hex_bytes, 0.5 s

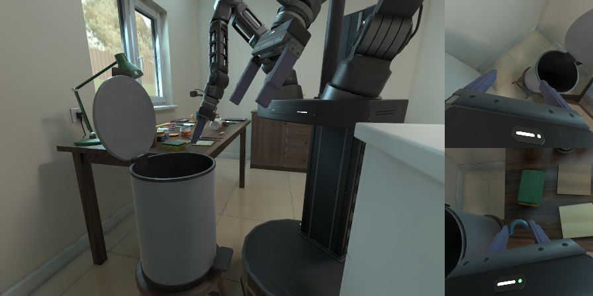R -117 177 850, -39 92 2, 5 0 100, 53. L 52 4 415, -50 85 -18, -34 0 94, 110. Camera 987, 0 25 97, 100 0 0

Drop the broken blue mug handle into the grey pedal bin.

85B78872484F8107789C68037FF805800800800008
